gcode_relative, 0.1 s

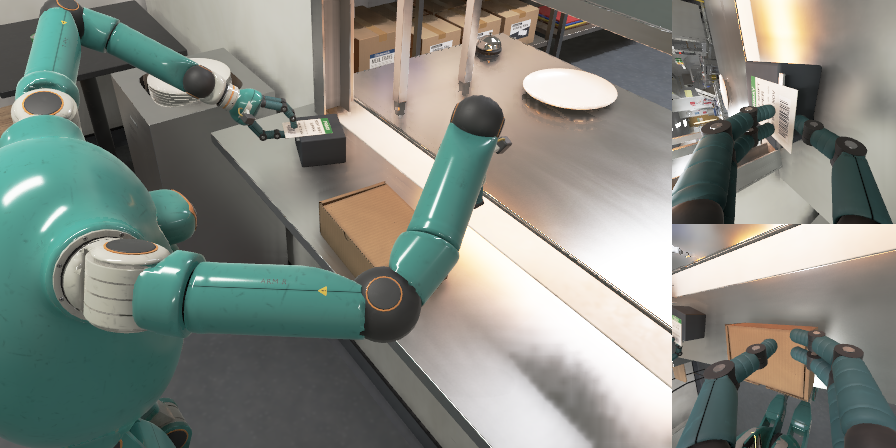R 596 -220 1096, 26 39 -88, 0 -91 -40, 14, tips 0 -16 146, 12 15 146, -12 15 147. L 553 328 982, 75 -30 -58, -55 20 -81, 19, tips 0 18 146, 12 -18 146, -12 -18 146. Base. Camera -38 -872 1737, 41 67 -62, 85 -52 -1

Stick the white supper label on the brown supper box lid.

T1 G91 G1 X0.0 Y0.0 Z0.0 A0.0 B0.0 C0.0 S13.9
T2 G91 G1 X0.0 Y0.0 Z0.0 A0.0 B0.0 C0.0 S10.6
T2 M100 (thumb) 0.0 -2.8 0.0
T2 M100 (index) 0.0 1.9 0.0
T2 M100 (middle) 0.0 2.4 0.0
